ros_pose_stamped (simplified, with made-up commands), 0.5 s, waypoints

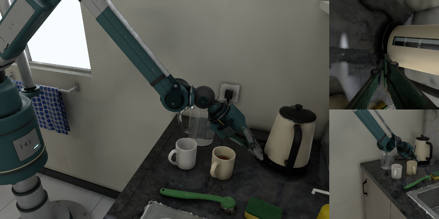R 1135 195 54, 72 8 -69, 68 9 73, 0. Camera 1072 -600 640, -33 81 -48, 93 37 -1
pose: {position: {x: 1.1346, y: 0.1948, z: 0.0537}, orientation: {x: 0.609, y: 0.688, z: 0.294, w: 0.263}}
gripper: {position: 0.0000}

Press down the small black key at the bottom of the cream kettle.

pose: {position: {x: 1.1249, y: 0.1853, z: 0.0936}, orientation: {x: 0.606, y: 0.682, z: 0.307, w: 0.270}}
gripper: {position: 0.0400}
